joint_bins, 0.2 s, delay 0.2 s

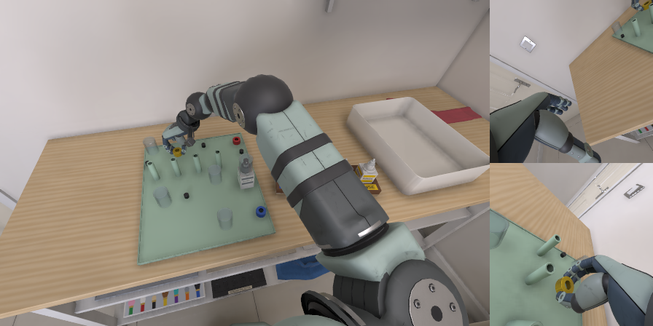R joints 114 2 -5 59 -33 -23 -25, 666 -142 77, 0 0 -100, 73 68 0, 21, tips 13 23 104, 20 57 105, 5 57 105, -8 34 52. L joints 158 -8 -42 124 -39 -5 -15, 457 327 203, 0 0 -100, -100 0 0, 81, tips 13 10 103, 18 -89 104, 3 -89 105, -11 -90 102. Torso joints 667. Base. Head -33 48. Camera 121 -42 598, 55 -36 -75, -54 -84 0

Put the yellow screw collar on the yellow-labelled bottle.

146 144 112 147 104 116 102 21 128 128 128 128 128 128 128 128 128 128 128 128 128 128 128 128 128 128 128 255 128 128 128 128 128 128 128 128 128 128 128 128 128 128 128 128 128 128
